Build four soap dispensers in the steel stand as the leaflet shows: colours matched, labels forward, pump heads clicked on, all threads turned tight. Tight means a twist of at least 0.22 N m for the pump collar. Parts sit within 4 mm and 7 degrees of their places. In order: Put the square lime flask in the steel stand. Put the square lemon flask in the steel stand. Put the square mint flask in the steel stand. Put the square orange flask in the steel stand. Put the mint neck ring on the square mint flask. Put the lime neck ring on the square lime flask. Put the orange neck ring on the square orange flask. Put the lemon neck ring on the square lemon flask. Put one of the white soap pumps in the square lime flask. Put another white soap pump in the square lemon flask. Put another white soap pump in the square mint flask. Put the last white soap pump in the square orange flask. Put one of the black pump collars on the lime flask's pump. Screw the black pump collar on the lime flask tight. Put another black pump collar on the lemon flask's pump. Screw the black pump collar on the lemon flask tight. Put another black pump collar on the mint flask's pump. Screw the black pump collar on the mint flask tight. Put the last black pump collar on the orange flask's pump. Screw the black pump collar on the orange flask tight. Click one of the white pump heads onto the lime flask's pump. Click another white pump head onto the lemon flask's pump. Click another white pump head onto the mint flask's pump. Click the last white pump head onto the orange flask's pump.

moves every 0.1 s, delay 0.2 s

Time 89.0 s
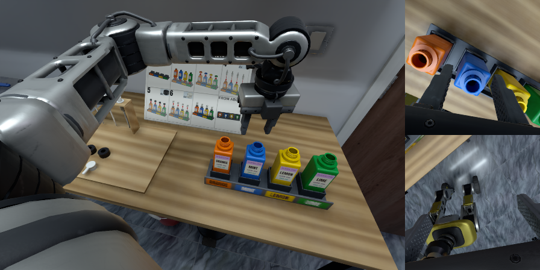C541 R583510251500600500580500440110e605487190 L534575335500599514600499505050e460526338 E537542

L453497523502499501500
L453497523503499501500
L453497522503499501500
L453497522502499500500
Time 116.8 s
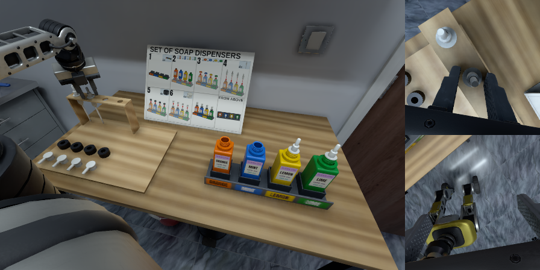C541 R583510251500600500580500440110e606487190 L398581392482594529585500553032e395532305 E537542

hold
hold
hold
L500494500
L500486500
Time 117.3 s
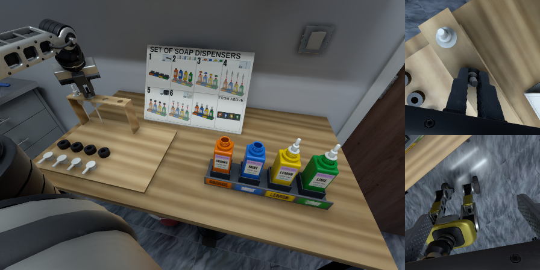C541 R583510251500600500580500440110e606487190 L398581392482594529585500553013e395532305 E537542

L500473500
L500462501
L500454500
L501449500
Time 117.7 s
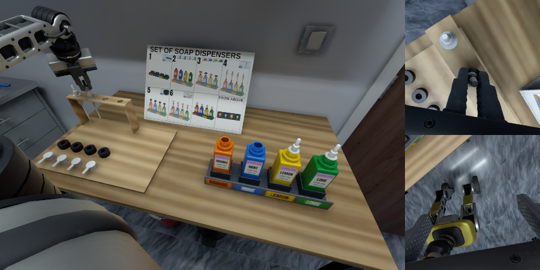C541 R583510251500600500580500440110e606487190 L398574392482594529585500553013e396531305 E537542

L503451499
L506458497500501501500
L514472494500504501500
L525484490500508500500
